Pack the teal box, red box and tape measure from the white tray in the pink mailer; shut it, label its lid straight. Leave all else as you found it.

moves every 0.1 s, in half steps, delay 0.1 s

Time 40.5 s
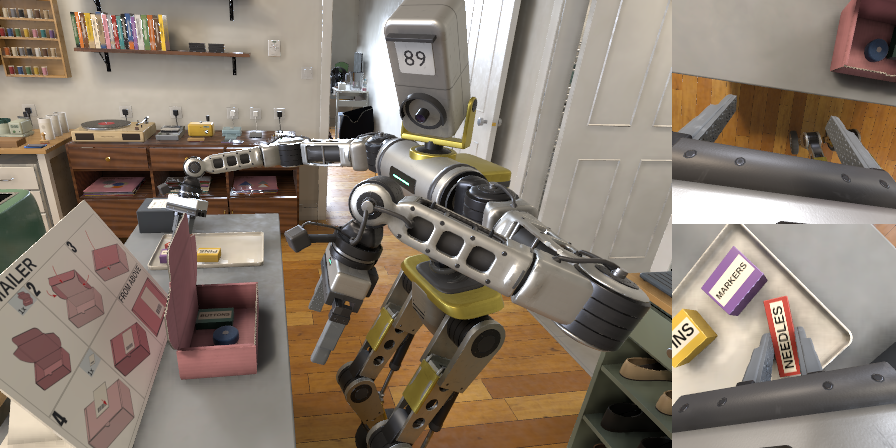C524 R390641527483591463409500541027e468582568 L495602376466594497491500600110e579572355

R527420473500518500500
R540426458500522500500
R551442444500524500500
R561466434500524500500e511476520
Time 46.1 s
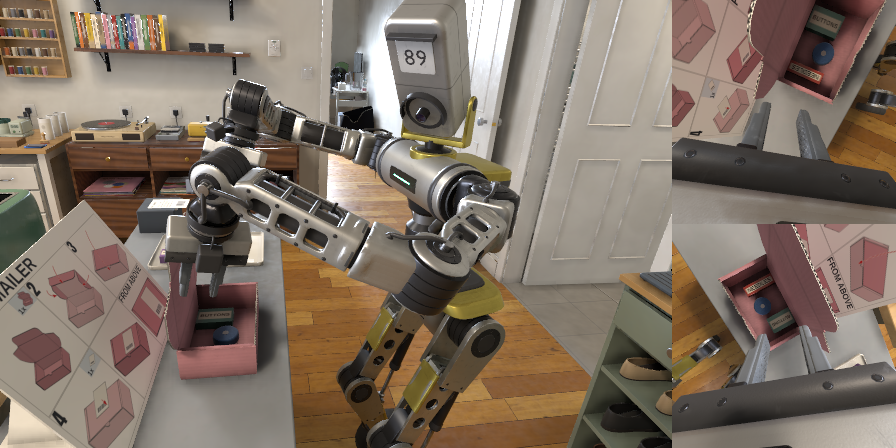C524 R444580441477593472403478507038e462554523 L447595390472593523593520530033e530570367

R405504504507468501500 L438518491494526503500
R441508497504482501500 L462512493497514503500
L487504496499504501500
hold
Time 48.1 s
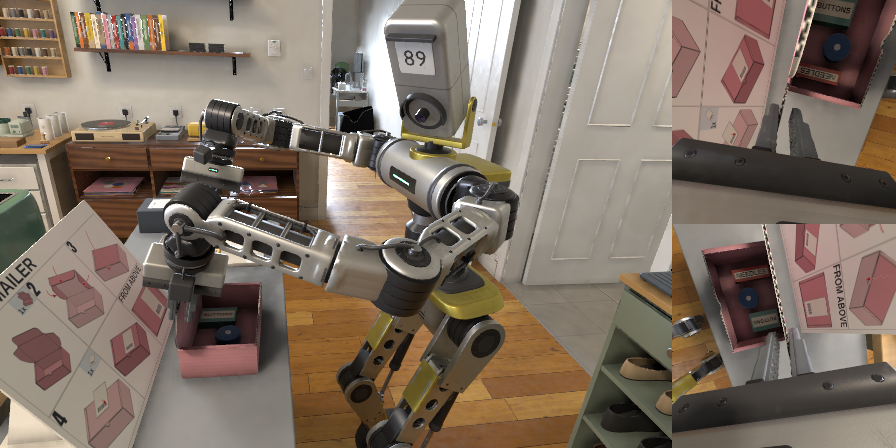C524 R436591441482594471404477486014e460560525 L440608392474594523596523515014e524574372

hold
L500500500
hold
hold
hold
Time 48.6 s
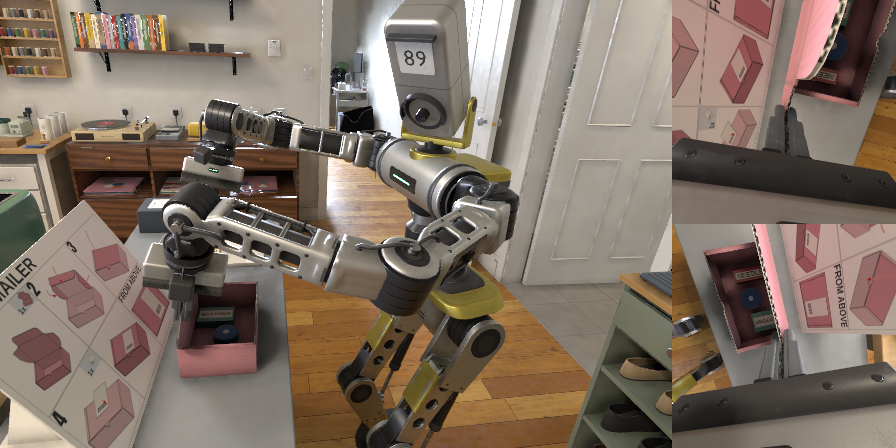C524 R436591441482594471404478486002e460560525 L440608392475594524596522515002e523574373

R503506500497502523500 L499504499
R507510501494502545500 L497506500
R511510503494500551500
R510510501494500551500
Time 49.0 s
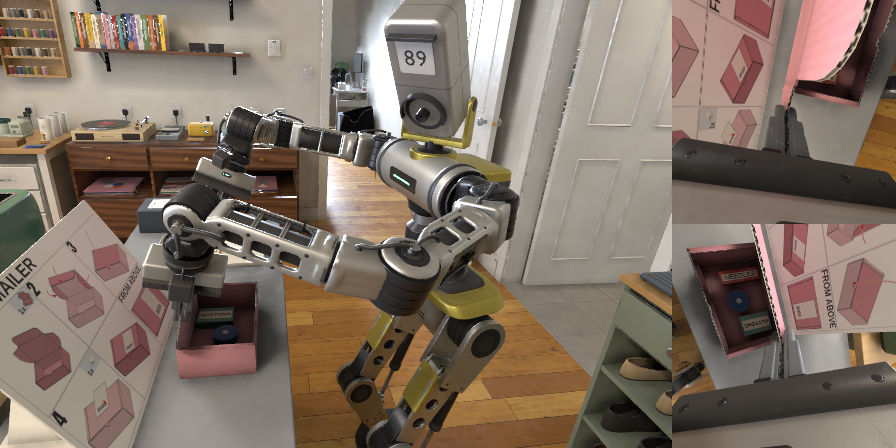C524 R438592441462587468411457487002e460560528 L440608392474594524596522515002e523574373

R508512500494500551500
R507512501494500551500e501494501 L500504500500500500500
R506514500494500551500e500500494
R506514500494502551500
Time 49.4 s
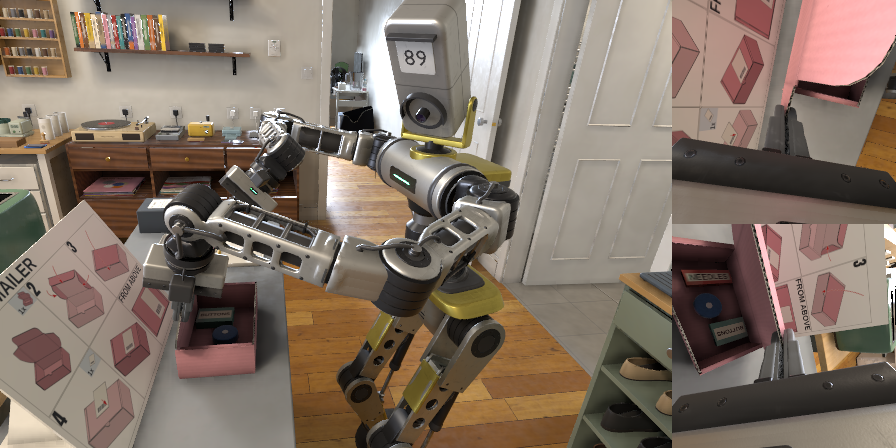C524 R440594442432564463435425491002e460559532 L440608392474594524596523515002e523575372

R504516501496502549500
R503516500496502549500
R500516500496502549500
R500518500494502551500
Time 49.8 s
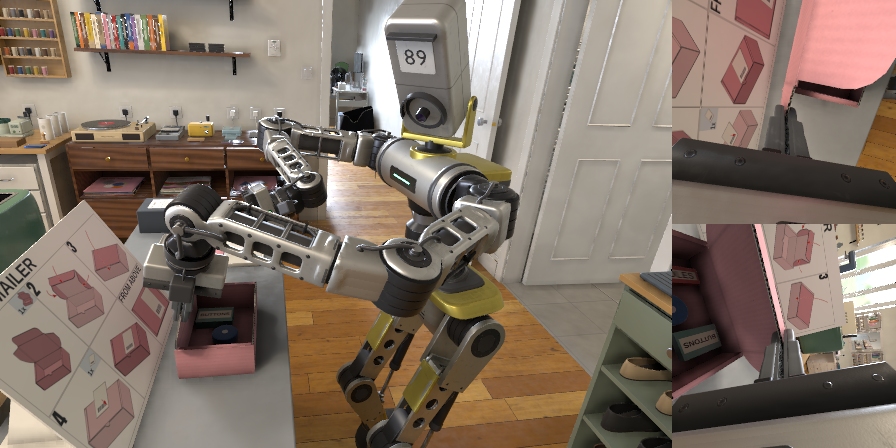C524 R442596442413530460469405496002e460562528 L440608392474593524596523515002e524575372

R499518499494502551500e503524458
R499516499496502547500e504522459
R499512499498502527500e503516475
R496506499501502504500e500502494
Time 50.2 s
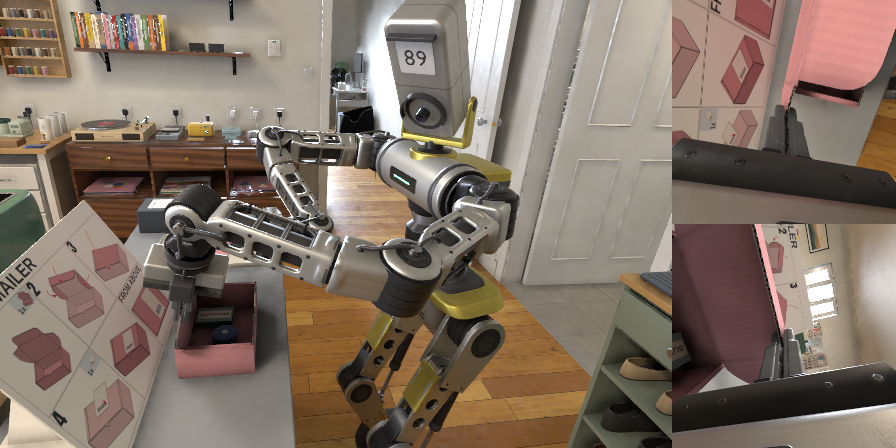C524 R442599442409495460505400501002e460568520 L440608392474593524596523515002e524575372

R496498499506502475500e499486516
R496492499509502452500
R493490499509502443500
R492490500509502443512
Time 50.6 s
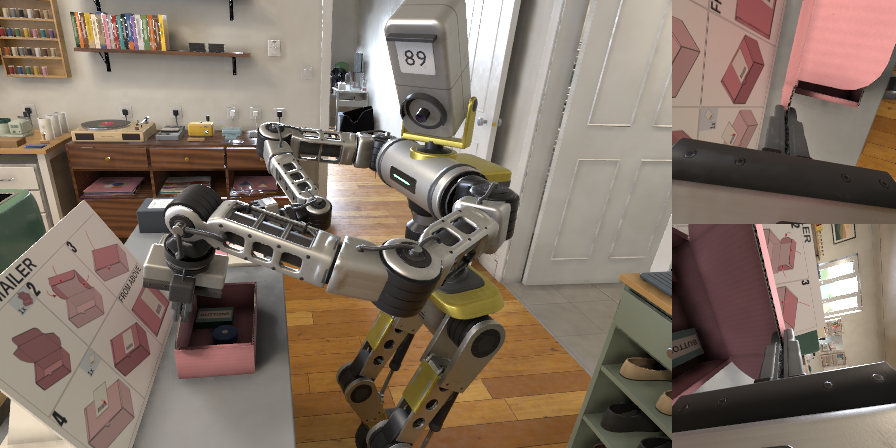C524 R442597442410518460481402497002e460565523 L440608392474593524596523515002e524575372

R492492500507502448500e501474527
R493490499506502455511
R496492499503500466500
R501490501501500476506
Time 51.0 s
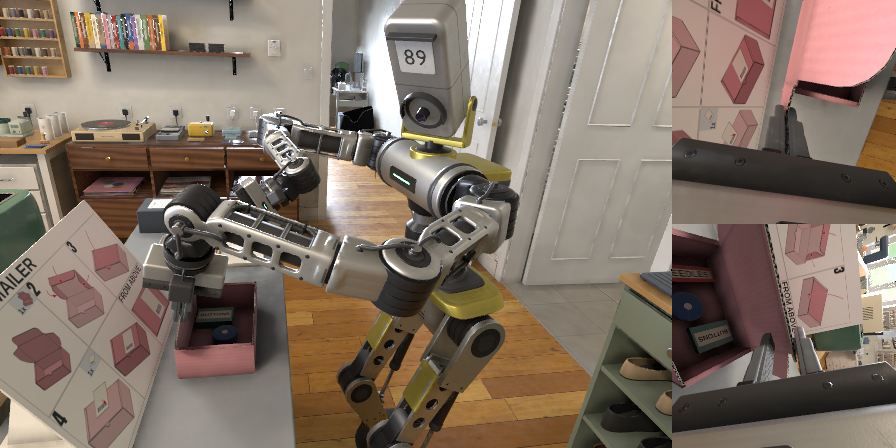C524 R441595442423552463446416492026e460560530 L440608392474594524596523515002e524574372

R521478518503500475500
R537468537504500470500
R520480557506500460500
R494500565506498452500
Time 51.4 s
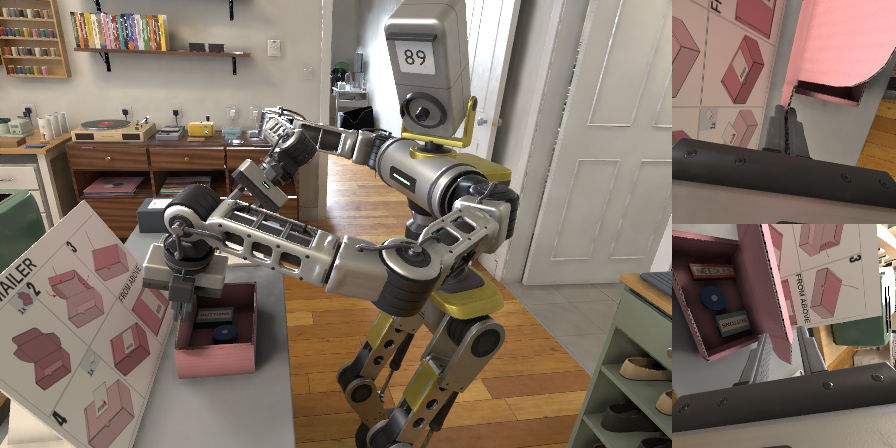C524 R446590447436568464430429490032e460557535 L440608392474593524596523515002e524574372

R470518558506498449500
R456528547506500449500
R445536530504500451500
R443538517504500456500
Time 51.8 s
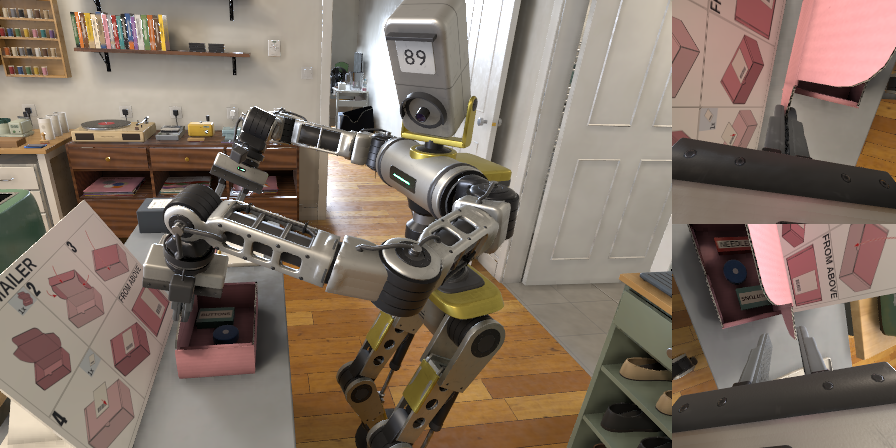C524 R438594459467589468409462487032e461561547 L440608392474594524596523515002e524574372

R465526507503500475500
R487510501501500493500
hold
R500500500
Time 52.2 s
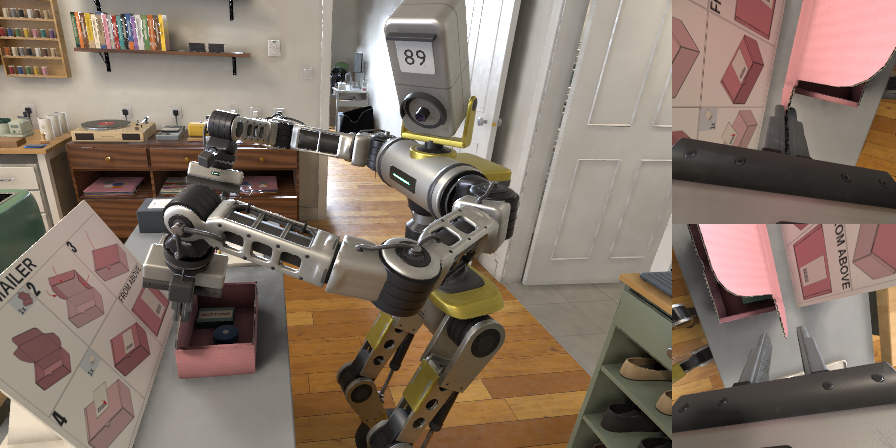C524 R432599460483594469404477486032e460565545 L440608392474594524596523515002e523574372

R500502500500500500500
R494518494
R490534487e497508489
R490540484500498500500
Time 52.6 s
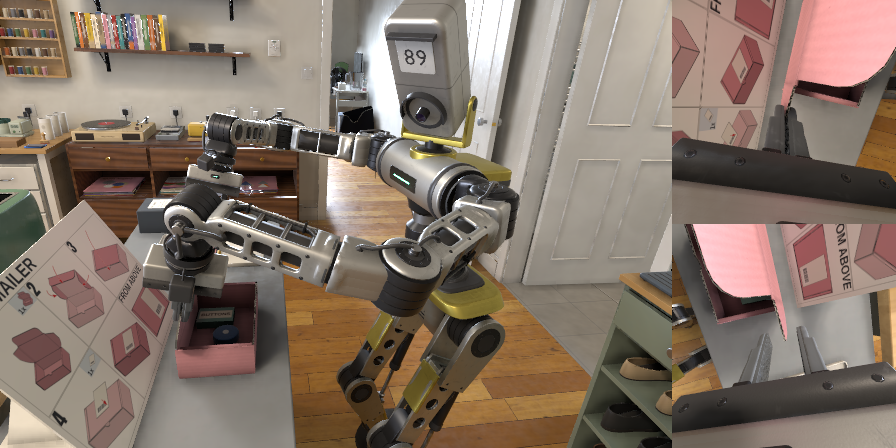C524 R431602459483594469404477486032e460565544 L440608392474594524596523515002e523574372

R492536486500498500468
R497522494
R503508500500504500500 L500504500500498500500
R506502503497518500500 L506504500503484500500
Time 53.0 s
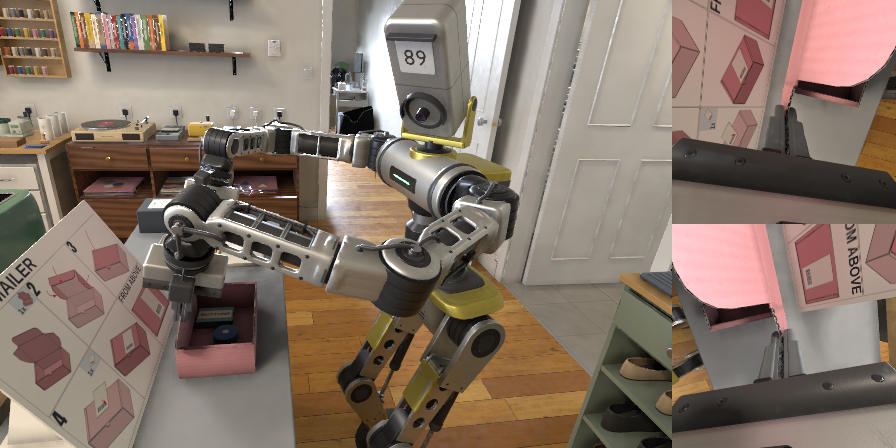C524 R430608457483594469404478486002e459568543 L440608392474594524596523516002e524575372

R510502501493534499500 L510506501507468501500
R514504500490546499500 L514506503510456501500
R516504499490552499500 L514508506511448500500
R517504497489556497500 L516508507514444500500
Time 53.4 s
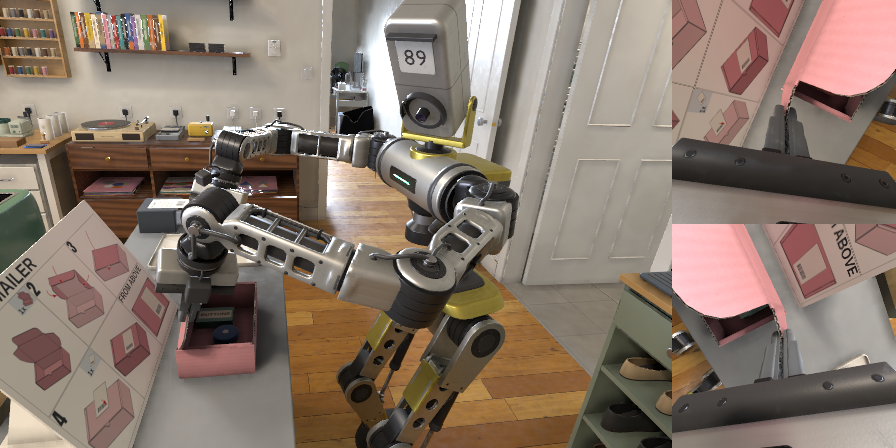C524 R432608457475592469403478513002e460568544 L442609393467592522588523541002e528576369

R517504494489558497500e500492492 L516508510514442500500e530504482
R516504493489558497500 L514508511513442501500
R514504492487558496500 L513506513514442500500
R513504487487558496500 L511506514514442500500
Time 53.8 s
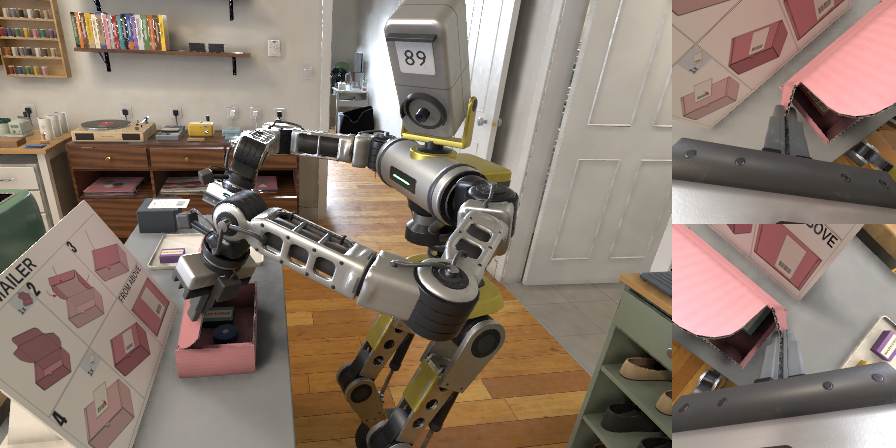C524 R436609456463589474418482555002e459568543 L445609395457589515562518576002e534578365

R513504487487558496500 L510506516514442500500
R511504486487556496500 L507506516513444501500
R510502484489554497500 L506506517511446500500
R507502484489552497500e500494458 L503504517511448500500
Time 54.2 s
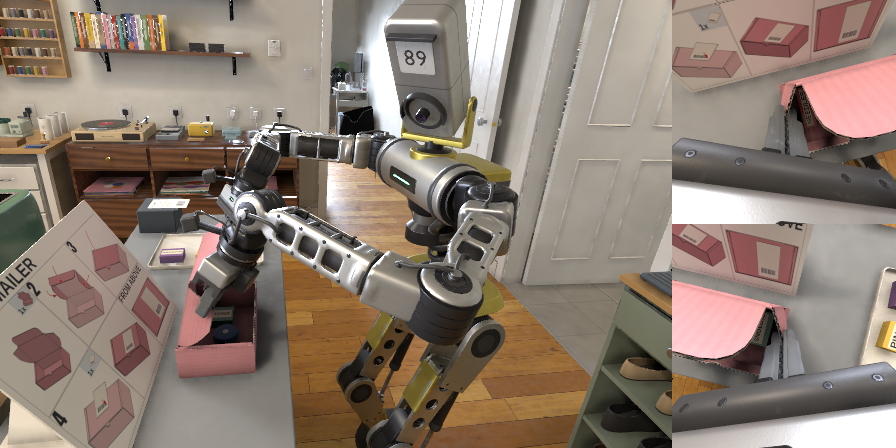C524 R439610453455587482449491585002e459568536 L447610399452588504524509597002e536579364

R507502484489548497500 L503504517513450501500
R509504486489542503500 L504508516511456506500
R511508489489536508500 L507510513507464513500
R516512493490524521500 L513516510504476524500e523512489
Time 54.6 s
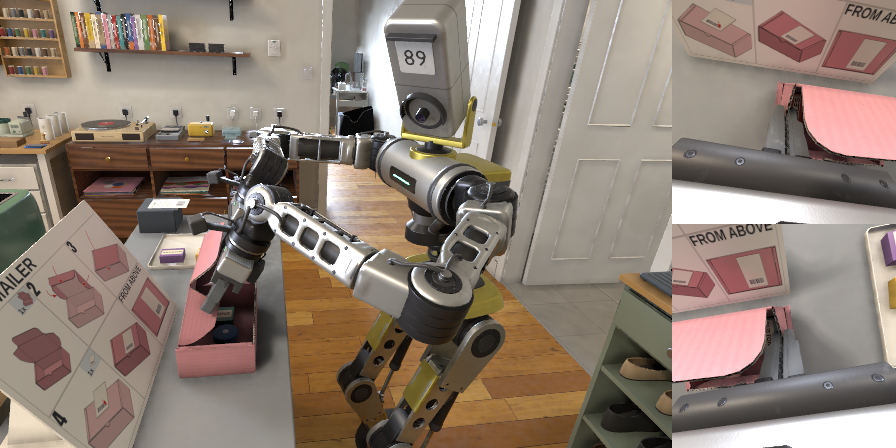C524 R440610451449585492482499598002e459568527 L447611402449586493489501599002e533580366

R523518497491512531500 L518522507501488533500
R525524500494504537500 L524528504498494538500
R524528501494500540500 L524532504496498541500
R521532501496500541500 L520534503494500540500
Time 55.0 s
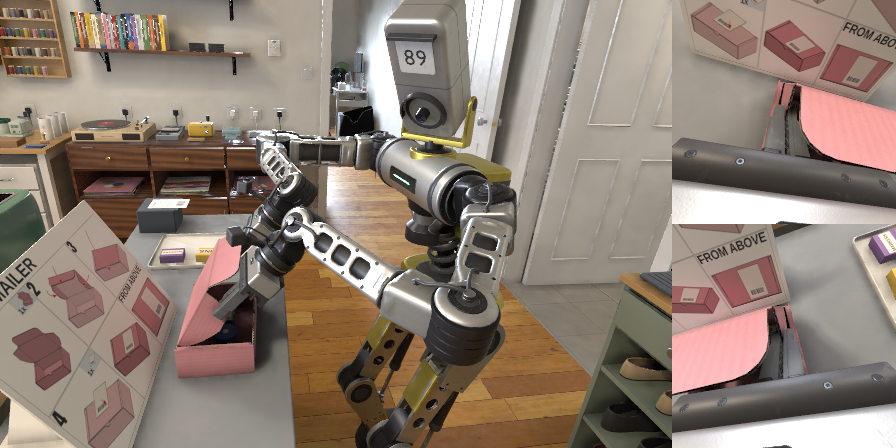C524 R446615450425566491490503599002e460572522 L452616403426566487481497598002e545587361

R518530501496500538500 L517532503496500538500
R513528501496500535500 L514530503496500535500
R510524501496500530500e507512470 L511526503496500530500
R507514501499500516500e504504482 L507516504499500516500
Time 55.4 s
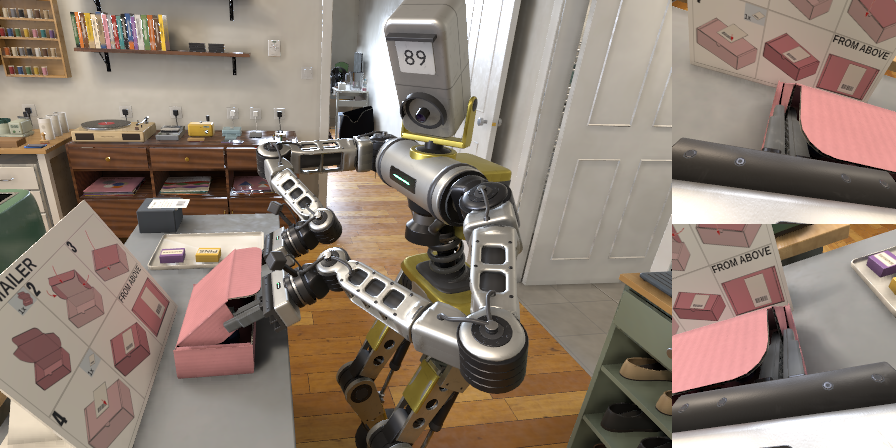C524 R448621451411545489489504599002e461576517 L455621403412544485482496598002e553594360

R503504500
R500502500500500500500
L501504501
hold
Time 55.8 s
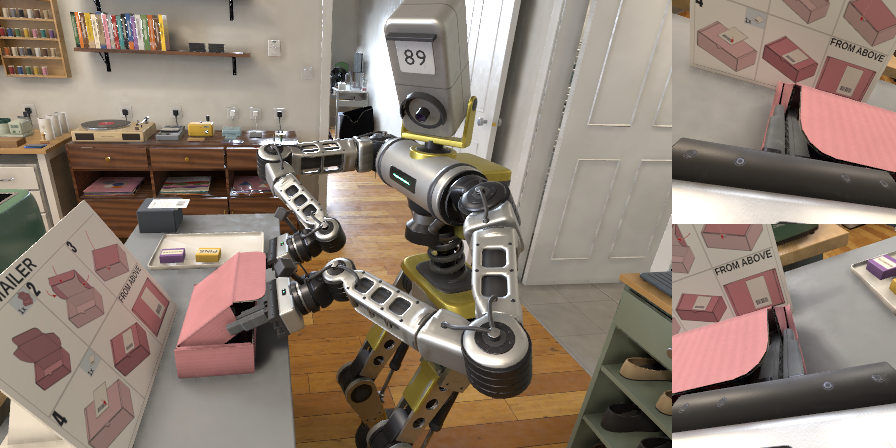C524 R449622451409540488489504599002e461577515 L455622404410540485481496598002e556597361

L501504501499500499518
hold
L501504501501500499500
hold
hold
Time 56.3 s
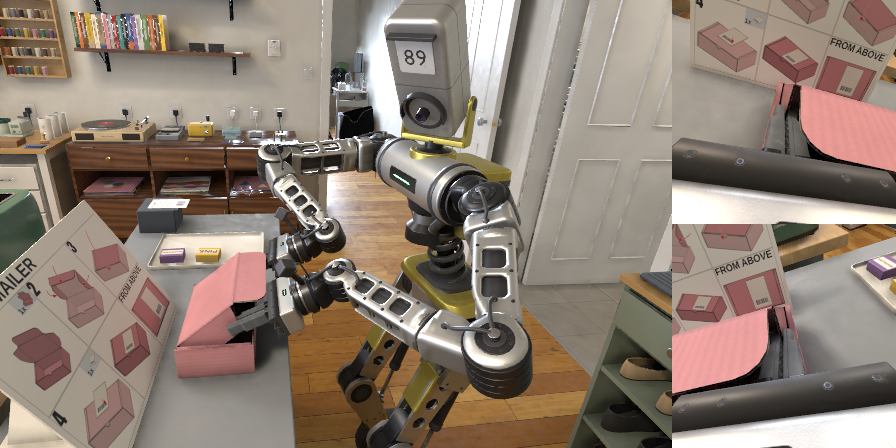C524 R449622451409540488489504599002e461577515 L455622404410540485482496598002e556597361

L499498501
R500500500 L504496499499502499500
L533484487496506496500
L555474473492512491496
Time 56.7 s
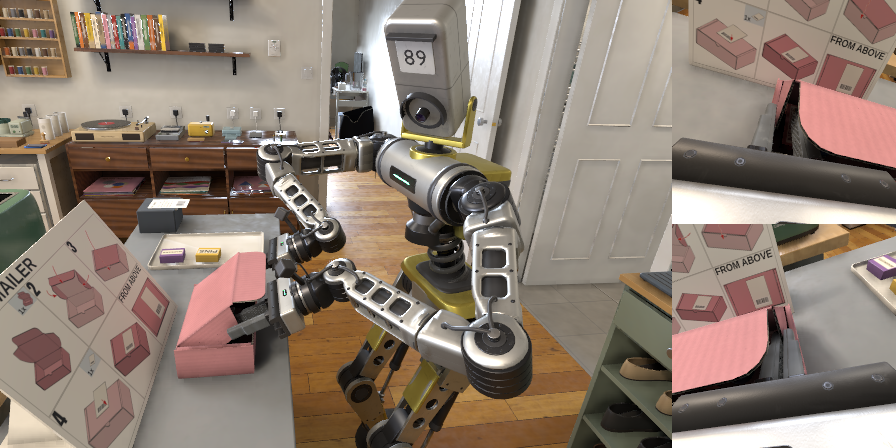C524 R449622451409541488489504599002e461577515 L456623404410541485482496598020e556597361

L530474456482526482500
L486478446472540472490
L453472462466546469500
L439466484466550469493
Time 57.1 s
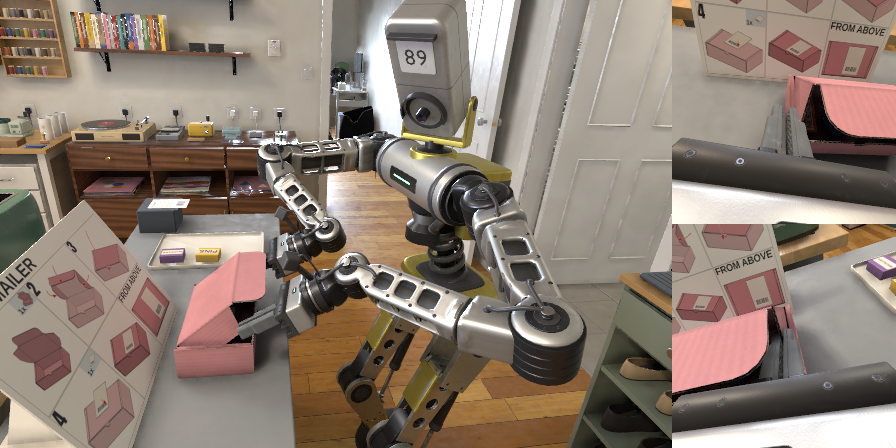C524 R449622451409541488489504599002e461577515 L460617394416554497506514599007e565582356

L434468501465552465500
L432470508462554462500
L438486528462558462500
Re500502500 L446508551462558462500e381464553
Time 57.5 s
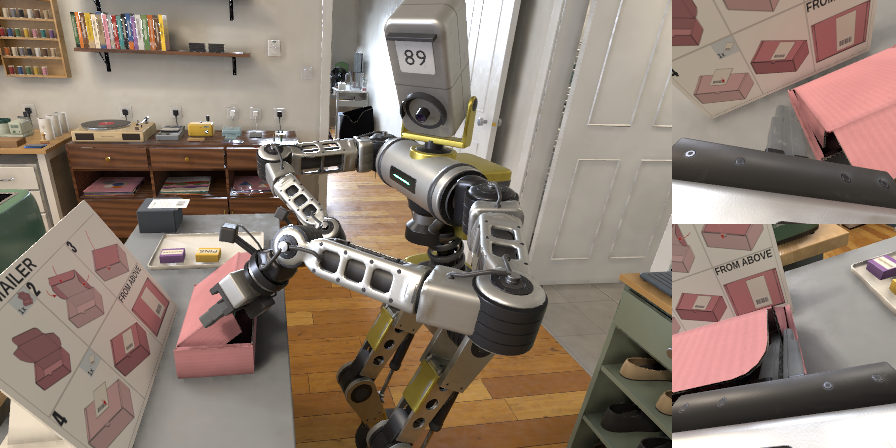C524 R449622451409541488489504599002e461577515 L447610394432573509543530585000e549575358

L450520561459558462500
L450524563459558462500
L453532566463552466500
L455540568468546470500
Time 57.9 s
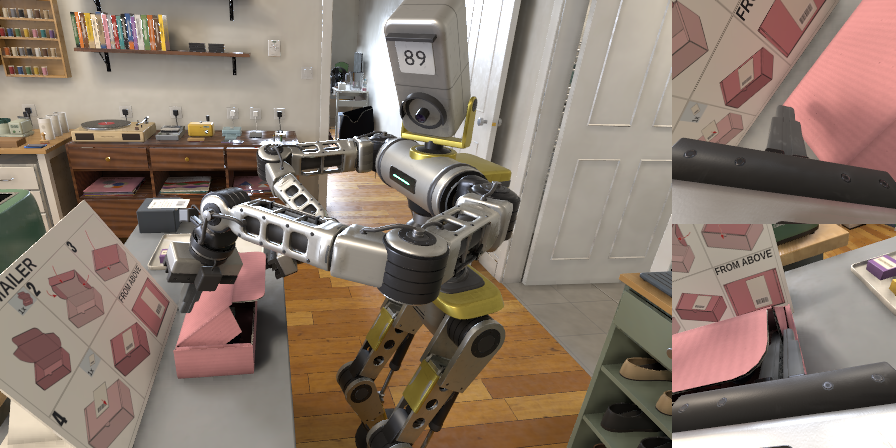C524 R449622451409541488489504599002e461577515 L435614406462592509583530546000e522569374

L460554568475536477500
L469568568483522486500
L480558545489510497500
R500500500500500500518 L493536518494504508500
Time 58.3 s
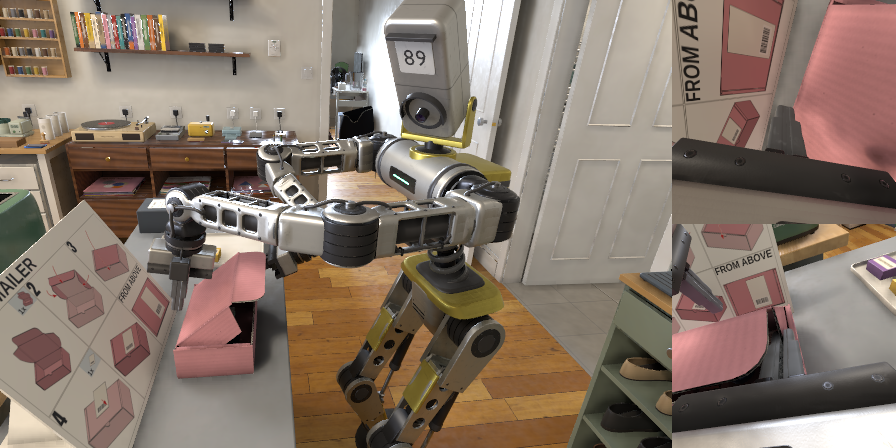C524 R449622451409541488489504599002e461577515 L426625421481598499597519517000e505571397

L501520501497500514500
R501500499500500500518 L504518499499500516500e514500469
R530488502 L503514500500500511500
R569470504500500497507e509476466
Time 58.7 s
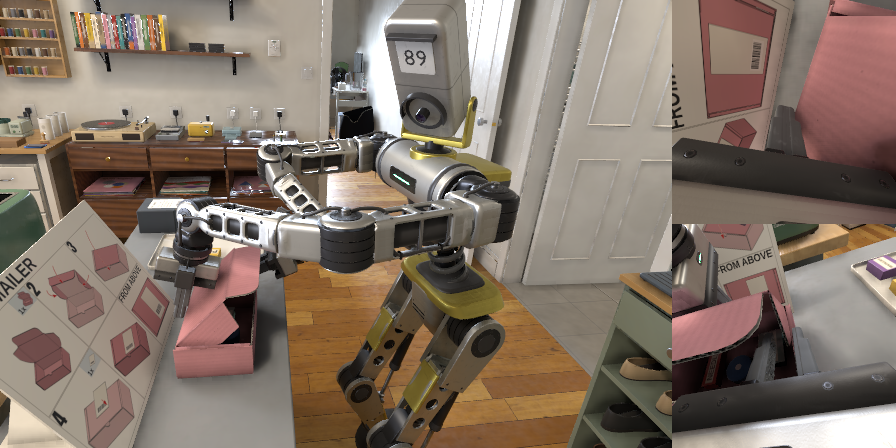C524 R449622451409541488489503599022e461577514 L426631423473596496595527514000e505573395

R593458500501498493500e520428438 Le500502494
R596456492504498490500e536398425
R576460469504498487500e546402429
R548460438506498483500e550414442 L500502500
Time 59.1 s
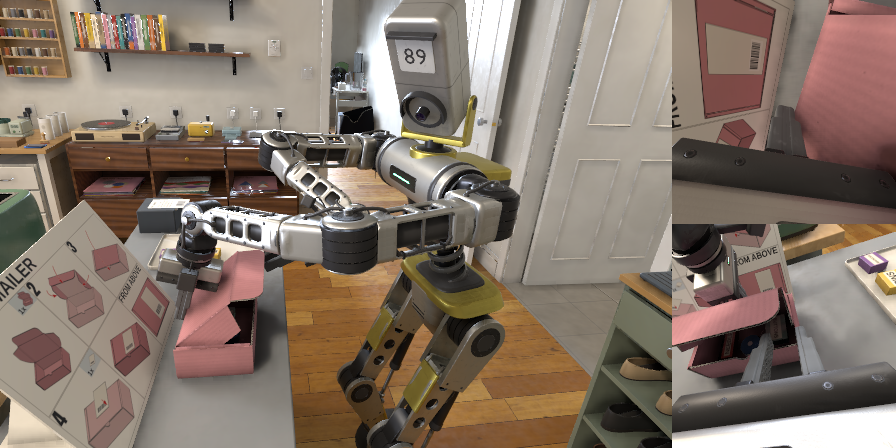C524 R467614451412545487487503599029e466564503 L426631423472596496595529514000e506573394

R522460414506498483500e552420451
R507464405506498483500e545450458
R502476431503498489500e527480473
R500490472
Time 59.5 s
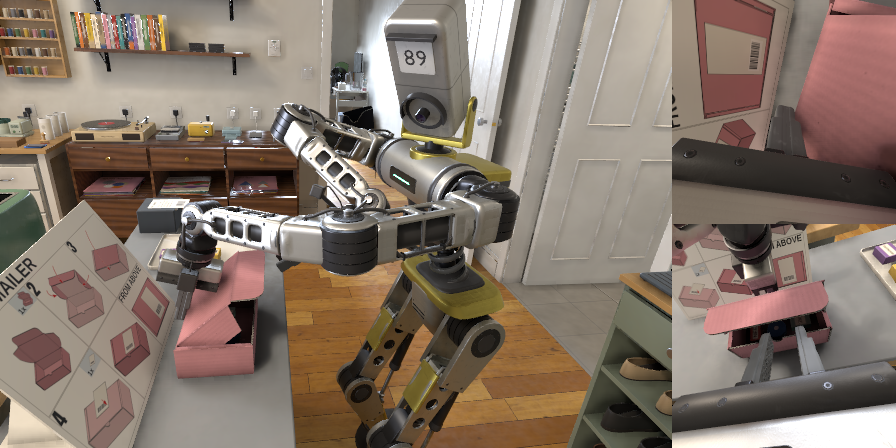C524 R474606434418556489486500599029e477548492 L426631423472596496595529514000e506573394

hold
hold
R479504496500498500500 L499500496
R460508491500496500500 L499500493500498500500
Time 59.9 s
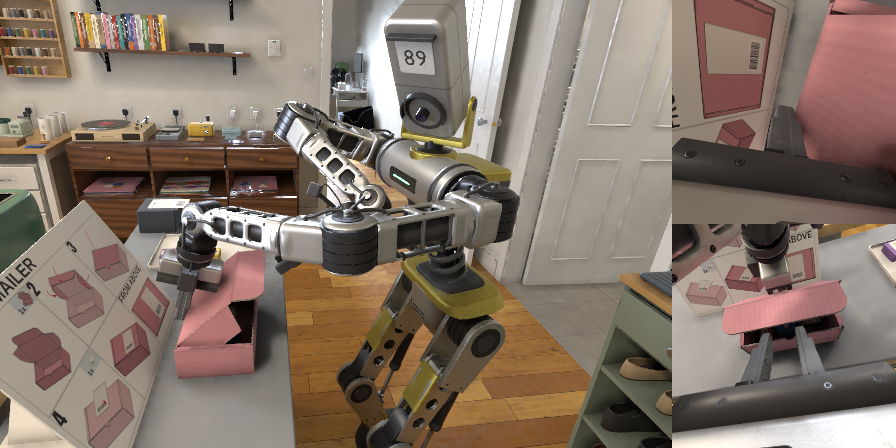C524 R474605430419557488486500599029e478548491 L426631423472596496595529514000e506573394

R465508493 L500502494
R480510497
R493514499 L503502500
R500520500 L503502500
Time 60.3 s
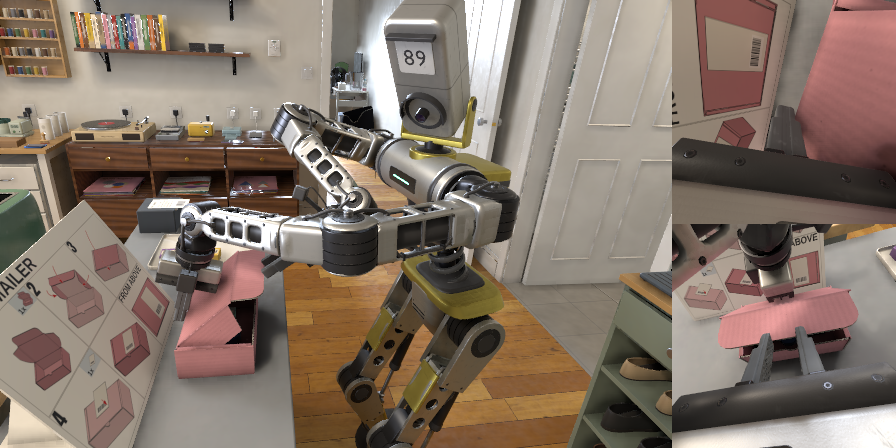C524 R468606429419557487484500599029e476549493 L426631423472596495595528515000e506573394

R500528500
R497534500 L504502501
R494536500e500516492 L503502500499500504500
R493538499e501516490 L501502501500500506500
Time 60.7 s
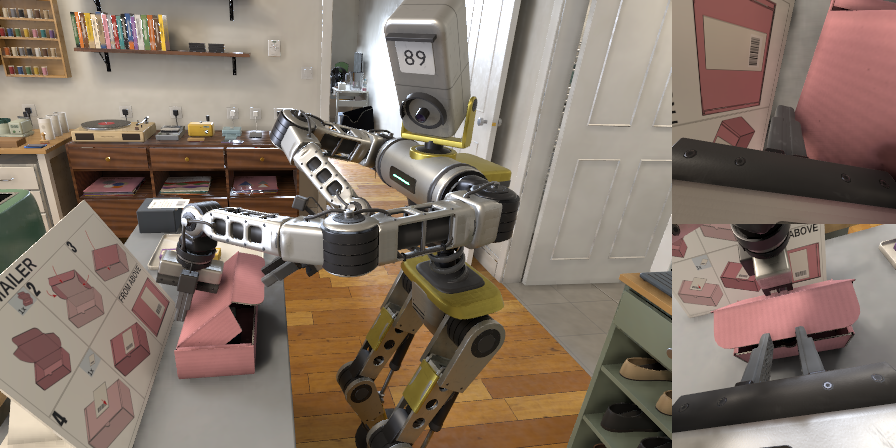C524 R468612429419557487484500599029e475552492 L427632423472596495595528515000e506573393

R487536499 L500502500500500506500
R483534497 L500502500499500507500
R480530497 L500502500499500507500
R479526496 L500502500499500507500
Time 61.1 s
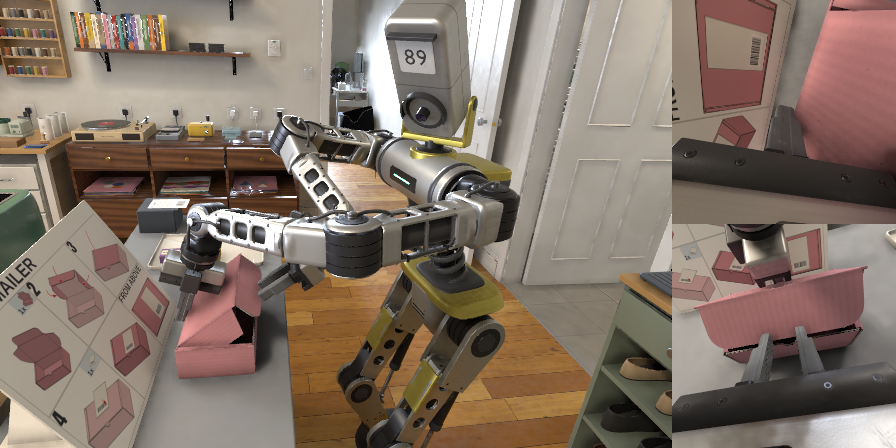C524 R465620429419557487484500599029e475556490 L427631423467594494593533515000e508573391

R480522497 L500502500500500506500
R483516497 L500502500501500504500
R486512497 L500502500500500503500
R486508497 L500502500499500504500
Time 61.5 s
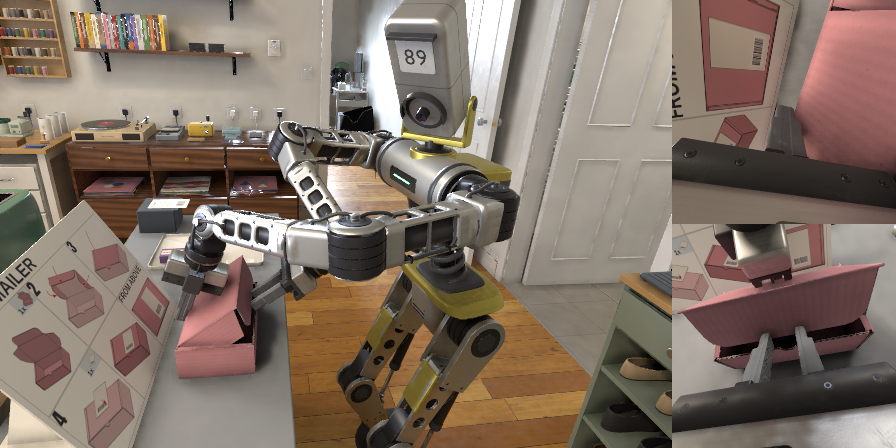C524 R462624428419557487484500599028e474559490 L426631423463593494592537515000e509573389

R489506500 L500502500499500513500
R493504501 L500500500497500520500
R497502500 L500500500497500523500
R499500499 L500500500496500524500
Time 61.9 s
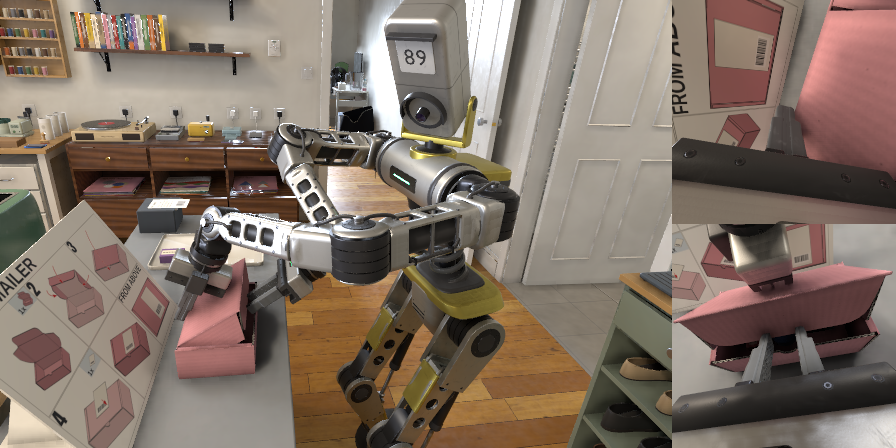C524 R460626428419557487484500599028e474560491 L426631422456589493588545514000e510573387

R501498499 L500502500496500524500
R503496500 L499502501497500523500
R501496501
R501494504500500500500 L501506501500502506500e503494494
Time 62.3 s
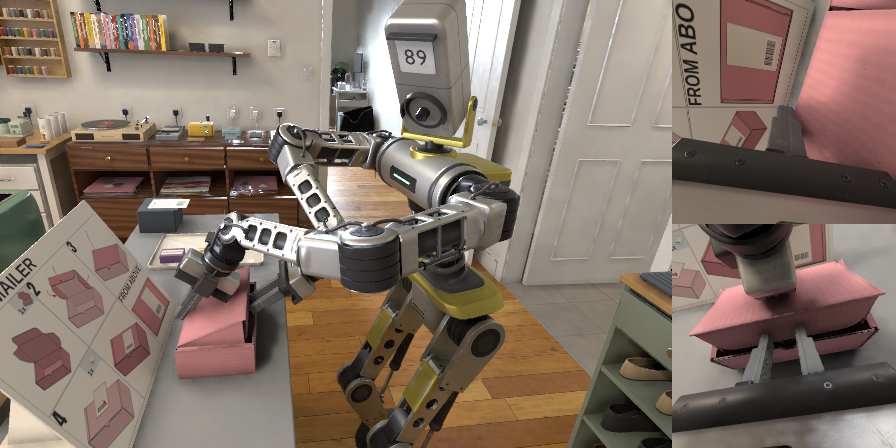C524 R461626428419558487484500599028e474560490 L426630422441580490579560513000e513574383

R521476518500500497500e500476508 Le503496497
R542460540500500494500e496464518
R537464568501500487500e480466545
R515478589504500482500e466470576 L500506500500500500500
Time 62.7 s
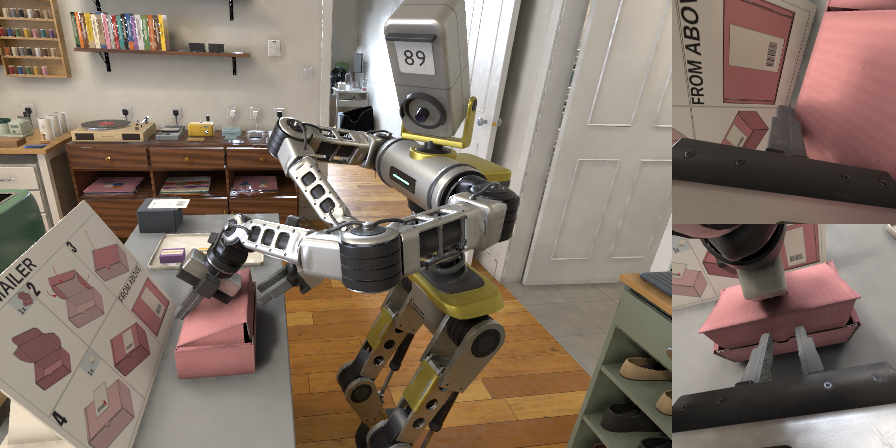C524 R466621432421559487484500599029e473556493 L426630423439579490578561513000e514573382

R501482600504502479500e463474593
R500484602504502479500e467478603 L500504500500500503500
R501484600503500480500e474480610 L499502499497500511500
R502486602504500479500e483484616 L497500500496500521500
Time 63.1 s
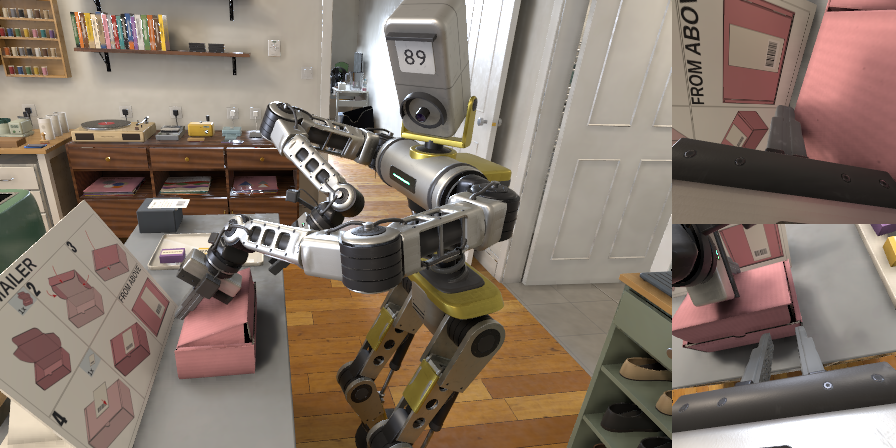C524 R468617453430571489484500599029e466550512 L426630423439579490578562513000e514573382

R502484602504500479500e493488620 L497500500496500530500
R501486595503500480500e502492619 L497498500496500533500
R501492558501502487500e504498575 L497496500496500530500
R500496520 L499496501496500527500
